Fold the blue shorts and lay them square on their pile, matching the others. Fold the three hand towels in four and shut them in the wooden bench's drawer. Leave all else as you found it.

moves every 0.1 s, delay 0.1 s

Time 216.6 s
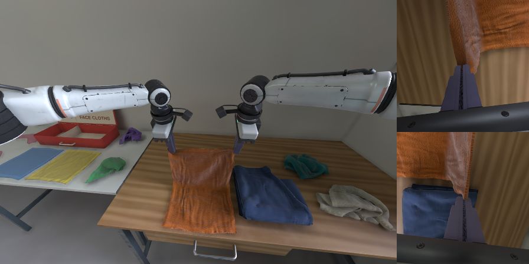C532 R541587352502597526510474596003e591512281 L475591359502597525491525404002e414521296 E505532

R502514515502500499500 L500514514503500500500e505504503
R502514515503500500500 L501514514
R502514514 L501513514502500500500
R502513514502500500500 L501514514502500500500
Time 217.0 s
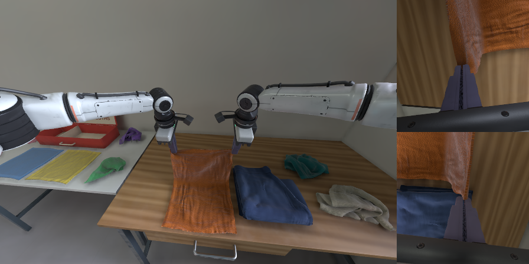C532 R541593359502596528509472595003e588517284 L475597365503596528491528404002e417524298 E505532

R501513514502500499500 L501513514502500500500
R501510511502500499500 L500511511502500500500
R501507507e495501502 L500507508
R501503504501500500500
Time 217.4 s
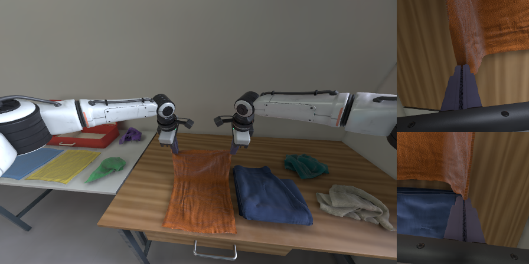C532 R542598363503595530509470595003e586519286 L476602370503595530491530405002e419527299 E505532

hold
hold
hold
hold
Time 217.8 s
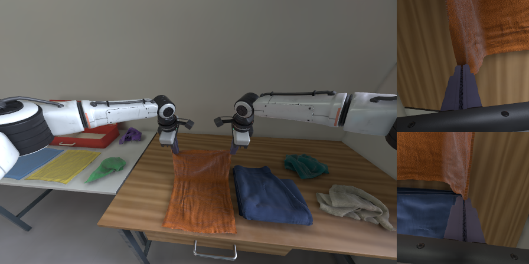C532 R542598364503595530509470595003e586519286 L476602370503595530491530405002e419528299 E505532

hold
hold
hold
hold
hold
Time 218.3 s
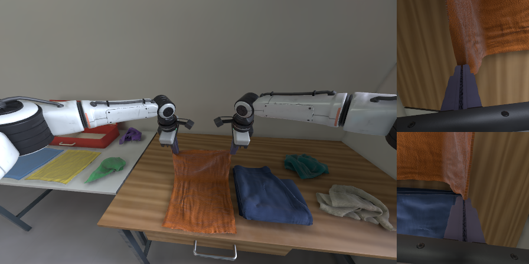C532 R542598364503595530509470595003e586519286 L476602370503595530491530405002e419528299 E505532

hold
R500500499 L500501500
R500503496501500500500 L499503497502499500500
R500506493503500500500 L499506493503500500500
R500510488504500500500 L499509489503500500500
R499512485504500500500 L499511487504500499500
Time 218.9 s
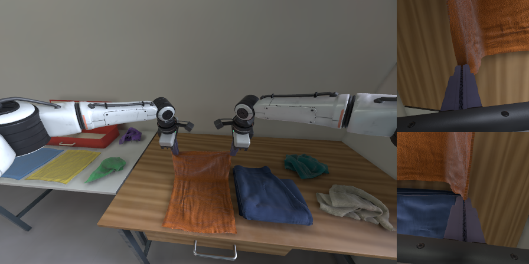C532 R541600362503594533509467594003e589519284 L476604368503594533491533406002e416528298 E505532

R499513484504500499500 L499512485504500499500
R499513484504500499500 L499512485504500500500
R499513484504500500500 L498513485504500500500e491499496
R499514484504500500500 L499512486504500500500
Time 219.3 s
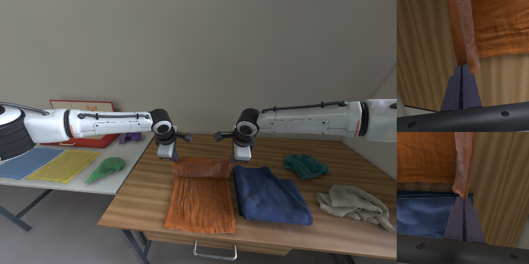C532 R541606355504592539509461592003e593518282 L475609361504592538491539408002e411528296 E505532

R499513483504500500500 L499512486504500500500
R499513483504500499500e503498498 L499513485504500500500
R499513484504500499500e501498499 L499512485504500499500
R499513484504500500500 L498512485504499499500
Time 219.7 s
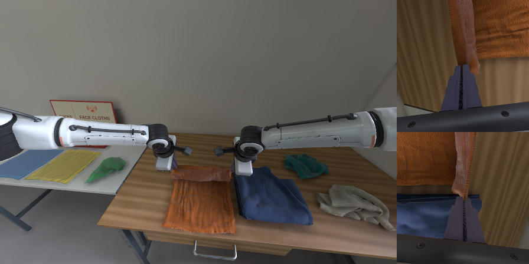C532 R540612347504589545508455589003e595518281 L475614355504590544492544411002e407530294 E505532

R499514484504500500500 L498512485504500500500
R499514484504500499500 L499512485505500500500
R499513484504500499500 L499513486505500500500
R499514484504500500500e505513501 L498512486504500500500
